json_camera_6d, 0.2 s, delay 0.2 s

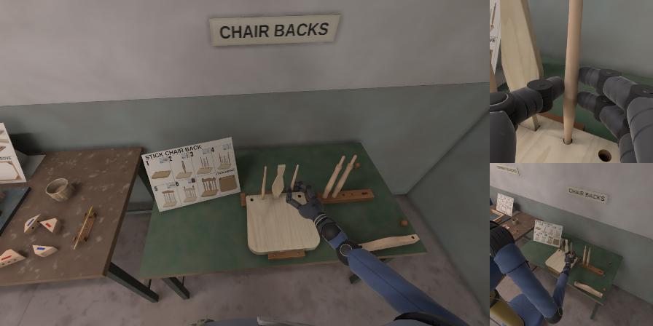R 228 119 1055, -45 -61 66, 89 -34 30, 12, tips 0 -18 176, 15 16 178, -15 17 178. Base. Camera 998, 0 -66 -75
{"arm": {"position": [0.228, 0.119, 1.055], "rotation": [-0.045, -0.718, -0.695, 0.892, -0.342, 0.296], "gripper": 0.012, "thumb": [0.000, -0.018, 0.176], "index": [0.015, 0.016, 0.178], "middle": [-0.015, 0.017, 0.178]}, "base": [0.000, 0.000, 0.000]}

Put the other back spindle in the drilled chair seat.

{"arm": {"position": [0.228, 0.118, 1.054], "rotation": [-0.045, -0.718, -0.694, 0.892, -0.342, 0.296], "gripper": 0.020, "thumb": [0.000, -0.023, 0.177], "index": [0.015, 0.021, 0.178], "middle": [-0.015, 0.022, 0.178]}, "base": [0.000, 0.000, 0.000]}
